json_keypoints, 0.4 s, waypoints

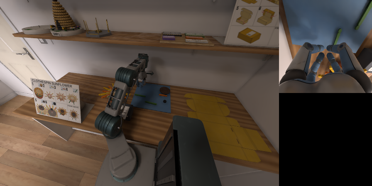R 98 -602 110, 7 1 -100, 58 81 5, 18, tips 0 -18 158, 18 0 158, 0 19 157, -18 0 158. Base. Head -78 44. Camera -43 82 674, 15 -70 -69, -98 -21 0
{"arm": {"points": [89.1, -602.8, 229.4, 86.7, -617.4, 108.8, 108.8, -586.4, 110.6], "thumb": [0.0, -18.4, 157.6], "index": [18.2, 0.0, 157.8], "middle": [0.0, 18.7, 157.3], "ring": [-18.3, 0.0, 157.5]}, "base": [0.0, 0.0, 0.000], "head": [-1.361, 0.767]}

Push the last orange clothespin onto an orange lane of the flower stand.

{"arm": {"points": [-69.3, -611.2, 204.7, -80.6, -625.2, 84.5, -53.3, -598.4, 85.0], "thumb": [0.0, -18.2, 157.4], "index": [18.0, 0.0, 157.5], "middle": [0.0, 18.5, 157.5], "ring": [-18.2, 0.0, 157.4]}, "base": [-0.1, 0.0, 0.000], "head": [-1.360, 0.767]}
